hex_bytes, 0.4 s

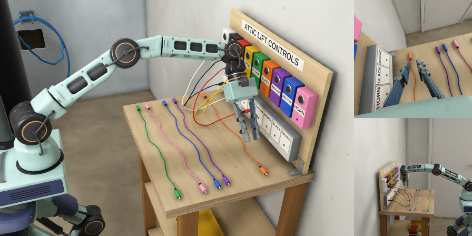R 242 718 982, 22 79 -58, -93 -1 -37, 25. Base. Camera 823, 0 55 83, 100 0 0

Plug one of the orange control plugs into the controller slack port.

8A2749ADE7D07FB844D23800800800
